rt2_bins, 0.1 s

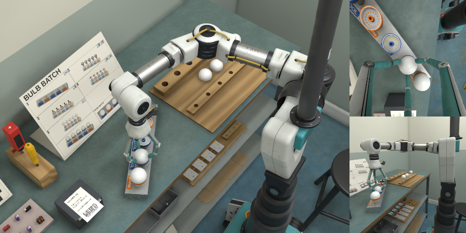R 460 220 96, 0 1 -100, -81 59 1, 46, tips 0 -28 198, 25 15 199, -26 16 199. Base. Camera -160 900 1488, 35 -50 -79, -82 -57 0

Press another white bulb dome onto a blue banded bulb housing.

0 128 128 124 128 128 128 209 128 128 128 128 128 128 128 128 128 128 128 128
